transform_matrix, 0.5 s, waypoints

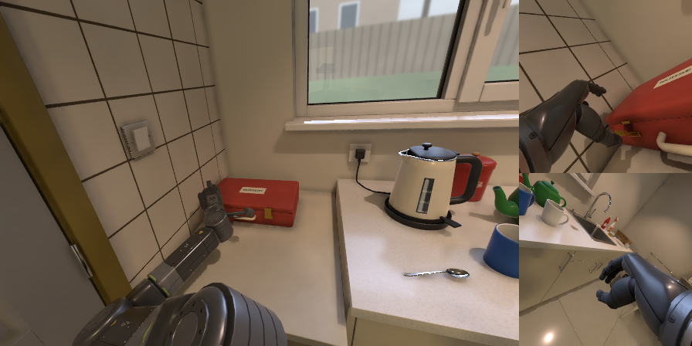R 484 -80 1023, 42 5 -90, 90 10 43, 20, tips 15 29 124, 23 64 125, 6 65 125, -10 40 66, -21 39 60. L 23 826 950, -8 79 -61, 6 -61 -79, 96, tips 16 8 123, 23 -104 125, 6 -106 125, -10 -40 66, -22 -39 59. Base. Head 76 23. Camera 56 92 1367, 19 89 -41, 97 -24 -8
right matrix: -0.109 0.900 0.423 0.484 0.994 0.097 0.049 -0.080 0.003 0.426 -0.905 1.023; gripper: 0.020; thumb: 0.015 0.029 0.124; index: 0.023 0.064 0.125; middle: 0.006 0.065 0.125; ring: -0.010 0.040 0.066; little: -0.021 0.039 0.060
left matrix: 0.995 0.058 -0.081 0.023 0.100 -0.607 0.788 0.826 -0.003 -0.792 -0.610 0.950; gripper: 0.096; thumb: 0.016 0.008 0.123; index: 0.023 -0.104 0.125; middle: 0.006 -0.106 0.125; ring: -0.010 -0.040 0.066; little: -0.022 -0.039 0.059
base: 0.000 0.000 0.000
head: 1.331 0.401

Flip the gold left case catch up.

right matrix: -0.109 0.900 0.421 0.484 0.994 0.097 0.050 -0.080 0.004 0.424 -0.906 1.023; middle: 0.006 0.064 0.125; little: -0.021 0.040 0.060
left matrix: 0.994 0.064 -0.087 0.027 0.109 -0.599 0.793 0.833 -0.001 -0.798 -0.603 0.961; gripper: 0.095; thumb: 0.016 0.008 0.124; index: 0.023 -0.105 0.125; ring: -0.010 -0.040 0.065; little: -0.021 -0.038 0.058
